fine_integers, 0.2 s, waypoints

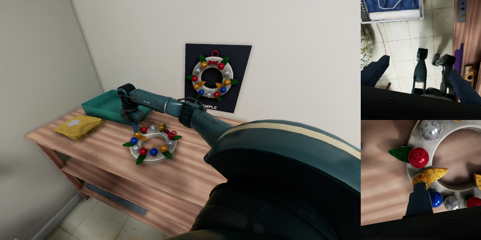R 593 -320 78, 1 0 -100, -97 -24 -1, 0. L 359 208 347, 0 0 -100, 0 -100 0, 110. Base. Head -50 35. Camera 82 -66 504, 53 -63 -57, -77 -64 0
59302,-31968,7811,-24678,19275,-97,0,35864,20772,34673,31389,12,68,11000,0,0,0,-8740,6118

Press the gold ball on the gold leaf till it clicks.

59244,-32031,8111,-24756,19331,87,33,36196,20619,34628,31408,11,7,11000,17,1,3,-8736,6118
